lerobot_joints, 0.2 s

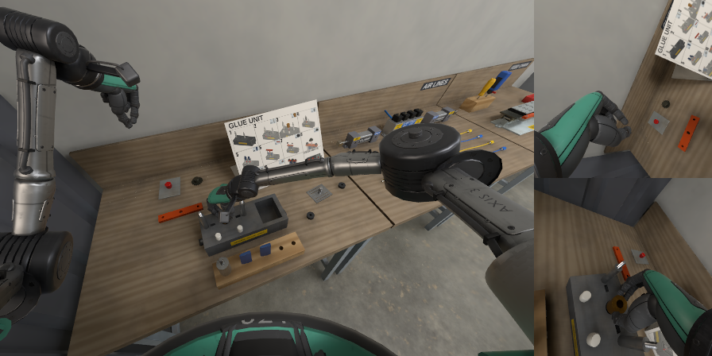R joints 79 9 -114 79 69 -26 19, 434 130 104, 1 0 -100, 42 91 0, 27, tips 15 23 124, 24 66 126, 6 64 125, -10 43 56, -22 42 51. L joints 41 30 -6 108 24 -106 -3, 520 321 401, 3 26 -97, -99 14 0, 0, tips 15 -38 124, 16 -56 125, 7 -43 75, -10 -40 66, -22 -39 60. Torso joints 419. Base. Head -2 47. Camera 82 -2 658, 68 -2 -74, -3 -100 0
{"right_j1.pos": 78.6, "right_j2.pos": 9.1, "right_j3.pos": -114.2, "right_j4.pos": 79.0, "right_j5.pos": 69.5, "right_j6.pos": -26.4, "right_j7.pos": 18.6, "right_grip.pos": 28, "right_thumb_x.pos": 15.5, "right_thumb_y.pos": 23.4, "right_thumb_z.pos": 124.3, "right_index_x.pos": 23.8, "right_index_y.pos": 66.0, "right_index_z.pos": 125.9, "right_middle_x.pos": 6.5, "right_middle_y.pos": 64.5, "right_middle_z.pos": 124.9, "right_ring_x.pos": -10.4, "right_ring_y.pos": 43.2, "right_ring_z.pos": 56.0, "right_little_x.pos": -22.1, "right_little_y.pos": 41.8, "right_little_z.pos": 51.1, "left_j1.pos": 40.9, "left_j2.pos": 30.3, "left_j3.pos": -6.2, "left_j4.pos": 107.9, "left_j5.pos": 24.1, "left_j6.pos": -105.7, "left_j7.pos": -2.7, "left_grip.pos": 0, "left_thumb_x.pos": 15.4, "left_thumb_y.pos": -37.7, "left_thumb_z.pos": 124.3, "left_index_x.pos": 16.0, "left_index_y.pos": -56.2, "left_index_z.pos": 125.3, "left_middle_x.pos": 6.5, "left_middle_y.pos": -43.2, "left_middle_z.pos": 74.7, "left_ring_x.pos": -10.2, "left_ring_y.pos": -40.2, "left_ring_z.pos": 66.5, "left_little_x.pos": -21.6, "left_little_y.pos": -39.2, "left_little_z.pos": 59.8, "t1.pos": 419.2, "forward.pos": 0.0, "left.pos": 0.0, "turn_left.pos": 0.0, "pan.pos": -1.8, "tilt.pos": 47.1}

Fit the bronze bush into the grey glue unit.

{"right_j1.pos": 78.5, "right_j2.pos": 9.2, "right_j3.pos": -114.0, "right_j4.pos": 79.3, "right_j5.pos": 68.0, "right_j6.pos": -26.9, "right_j7.pos": 20.5, "right_grip.pos": 12, "right_thumb_x.pos": 16.7, "right_thumb_y.pos": 38.5, "right_thumb_z.pos": 121.0, "right_index_x.pos": 23.0, "right_index_y.pos": 57.9, "right_index_z.pos": 123.5, "right_middle_x.pos": 6.3, "right_middle_y.pos": 58.6, "right_middle_z.pos": 123.0, "right_ring_x.pos": -10.8, "right_ring_y.pos": 42.8, "right_ring_z.pos": 55.4, "right_little_x.pos": -21.7, "right_little_y.pos": 41.8, "right_little_z.pos": 51.1, "left_j1.pos": 40.9, "left_j2.pos": 30.3, "left_j3.pos": -6.2, "left_j4.pos": 108.0, "left_j5.pos": 24.1, "left_j6.pos": -105.7, "left_j7.pos": -2.7, "left_grip.pos": 0, "left_thumb_x.pos": 15.4, "left_thumb_y.pos": -37.5, "left_thumb_z.pos": 124.3, "left_index_x.pos": 16.2, "left_index_y.pos": -55.9, "left_index_z.pos": 125.9, "left_middle_x.pos": 6.5, "left_middle_y.pos": -43.2, "left_middle_z.pos": 74.7, "left_ring_x.pos": -9.8, "left_ring_y.pos": -40.3, "left_ring_z.pos": 66.2, "left_little_x.pos": -21.3, "left_little_y.pos": -39.5, "left_little_z.pos": 59.7, "t1.pos": 419.3, "forward.pos": 0.0, "left.pos": 0.2, "turn_left.pos": 0.0, "pan.pos": -1.8, "tilt.pos": 47.1}
